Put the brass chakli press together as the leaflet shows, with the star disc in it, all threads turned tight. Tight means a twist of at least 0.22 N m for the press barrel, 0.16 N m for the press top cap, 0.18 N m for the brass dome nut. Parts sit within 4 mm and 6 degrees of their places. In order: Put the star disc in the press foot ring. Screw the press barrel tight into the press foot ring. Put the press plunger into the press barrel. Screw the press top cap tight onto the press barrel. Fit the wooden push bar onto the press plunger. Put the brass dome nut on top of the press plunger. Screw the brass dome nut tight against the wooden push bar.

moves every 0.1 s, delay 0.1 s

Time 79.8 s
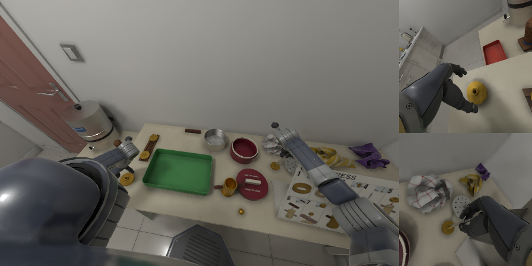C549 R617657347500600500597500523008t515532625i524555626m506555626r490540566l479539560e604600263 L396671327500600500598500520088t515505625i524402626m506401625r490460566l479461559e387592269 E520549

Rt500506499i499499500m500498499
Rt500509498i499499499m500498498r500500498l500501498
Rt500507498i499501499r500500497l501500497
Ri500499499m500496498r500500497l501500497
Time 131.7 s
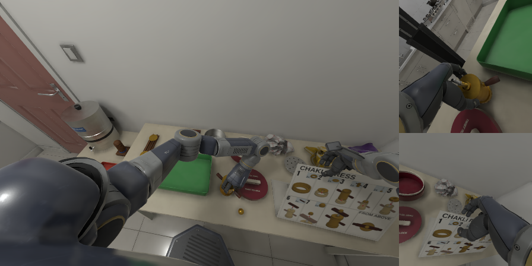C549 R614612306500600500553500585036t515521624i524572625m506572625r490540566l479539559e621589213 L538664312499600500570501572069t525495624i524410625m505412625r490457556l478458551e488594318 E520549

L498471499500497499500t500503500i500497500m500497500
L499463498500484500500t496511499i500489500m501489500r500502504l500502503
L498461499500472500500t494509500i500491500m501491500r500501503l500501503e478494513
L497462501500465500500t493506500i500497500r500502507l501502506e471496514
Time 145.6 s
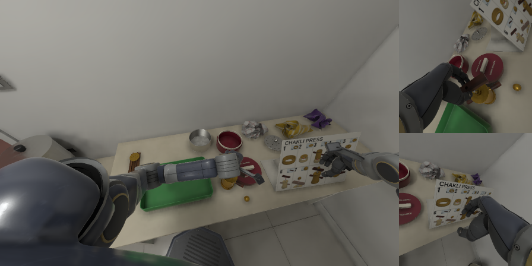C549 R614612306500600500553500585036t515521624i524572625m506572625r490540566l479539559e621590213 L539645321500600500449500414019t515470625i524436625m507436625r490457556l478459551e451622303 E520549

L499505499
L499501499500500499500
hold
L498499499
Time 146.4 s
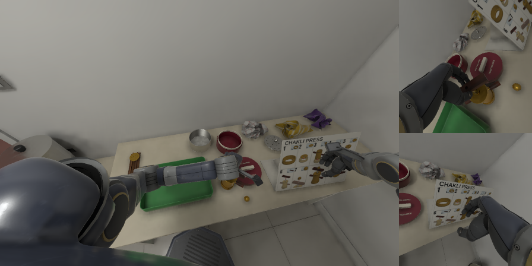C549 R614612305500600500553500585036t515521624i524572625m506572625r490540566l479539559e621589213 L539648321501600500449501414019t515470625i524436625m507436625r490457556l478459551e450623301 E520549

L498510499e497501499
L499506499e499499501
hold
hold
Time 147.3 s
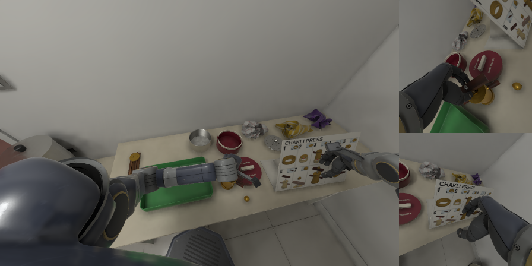C549 R614612306500600500553500585042t515518624i524576625m506576625r490540566l479539559e621590213 L539651321501600500449501414021t515472625i524435626m507436625r490457556l478459551e449624300 E520549

Lt500503500i500496500m500496500
Lt500508499i500492500m500493500r500501502l500501501
Lt500510499i500491500m500491500r500500504l501503503
Lr500501504l500502505
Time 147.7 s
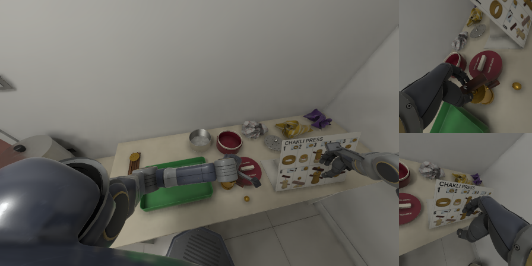C549 R614612306500600500553500585043t515518624i524576625m506576625r490540566l479539559e621589213 L539651321501600500449501414033t515477625i524429626m507429625r490458557l478459552e449624300 E520549

Lr500503504
Lt500501500r500502504l500500502
L498499500r500501505l501500502
hold
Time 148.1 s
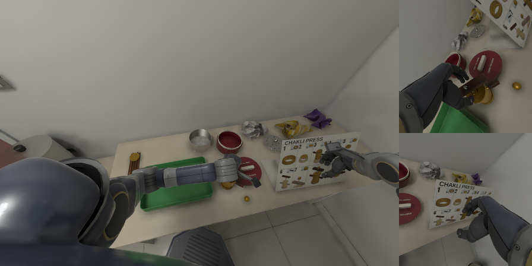C549 R614612305500600500553500585043t515518624i524576625m506576625r490540566l479539559e621589213 L539651321501600500449501414044t515483624i524424625m507424625r490460563l478461556e449624300 E520549

R491503499 L498492500l501500502
R478509497 L498481500499500499500l500500502
R465516496500499500500 L488478505496500494500e490504492
R456522495 L472485513491500485500e472520457
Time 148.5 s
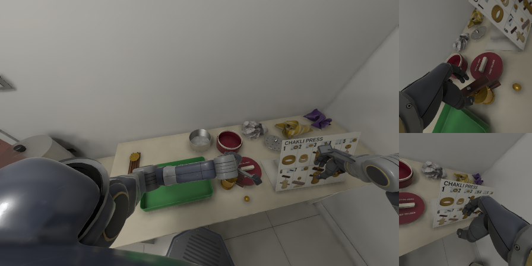C549 R608615305500600500553500585043t515518624i524576625m506576625r490540566l479539559e620591213 L538646321503600499449500414044t515483624i524424625m507424625r490460566l479461559e449623301 E520549

R450524494500499500500 L461491520487500478500l500500501e475529426
R448524494 L458493522486499476500e497525418
R450525494500499500500 L462497521486499476500e512514436
R452526495500498500500 L469502518487500476500e514506460
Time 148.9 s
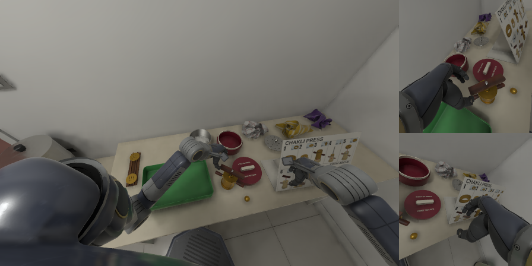C549 R588626303500600500552500585043t515518624i524576625m506576625r490540566l479539559e618599218 L524642329534592480450500414044t515483624i524424625m507424625r490460566l478461560e443633274 E520549

R454530496 L476505514487500476500
R458535496 L482507510486500476500
R464541496500499500500e487516509 L487509506486500476500
R473546496e490512503 L491510503486499476500
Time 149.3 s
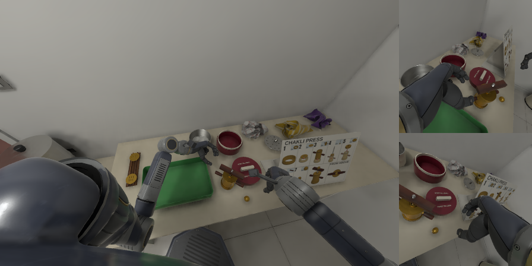C549 R568641301500600500551500586043t515518624i524576625m506576625r490540566l479539559e611607225 L515644335564568463450500413044t515483624i524424625m507424625r490460566l478461560e448635261 E520549

R483550497e492510497 L496511500486499476500
R492553498e494507494 L499511499487500477500
R497550498 L499509500491500483500
R499541499500499500500 L499504500496500492500
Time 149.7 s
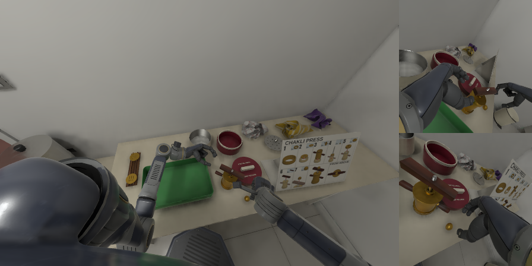C549 R562663301500600500550500586043t515518624i524576625m506576625r490540566l479539559e608612225 L515647335582534453451500413044t515483624i524424625m507424625r490460566l478461560e449635260 E520549

R500526499
R500511499
hold
hold
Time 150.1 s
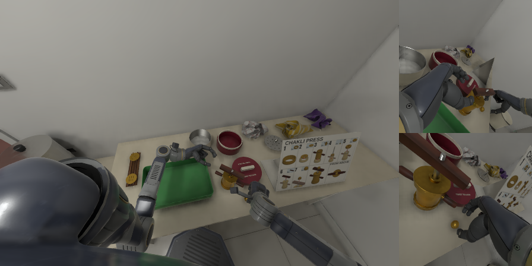C549 R562673300500600500550500587043t515518624i524576625m506576625r490540566l479539559e606613224 L515648335583529453451500413044t515483624i524424625m507424625r490460566l478461560e449635260 E520549

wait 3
L500499498
hold
hold
R499499500
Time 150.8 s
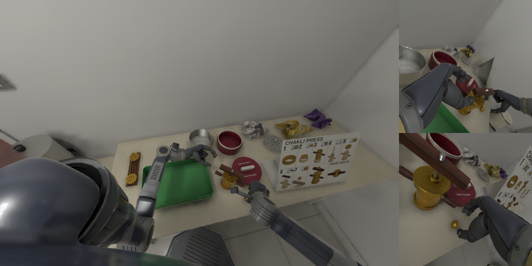C549 R562673301500600500550500587043t515518624i524576625m506576625r490540566l479539559e606613224 L515648335583530453451500413044t515483624i524424625m507424625r490460566l478461560e449635260 E520549

hold
hold
Le494499502
Le490499502
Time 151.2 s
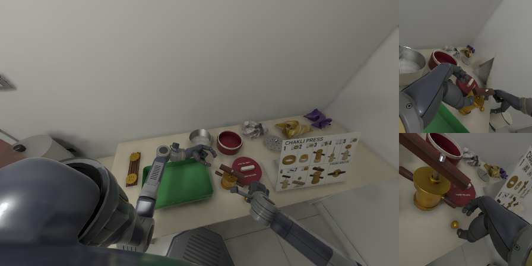C549 R562672301500600500550500587043t515518624i524576625m506576625r490540566l479539559e606613224 L515648335583530453451500413044t515483624i524424625m507424625r490460566l478461560e449635260 E520549

Le487498503
Le483498504
Le479497505
R500499499 Le476495506
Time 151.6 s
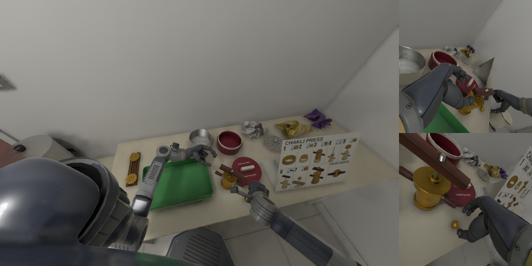C549 R562673301500600500550500587043t515518624i524576625m506576625r490540566l479539559e606613224 L515648335583530453451500413044t515483624i524424625m507424625r490460566l478461560e444634261 E520549

Le472493508
Le469491511
Le468489513
Le469487515
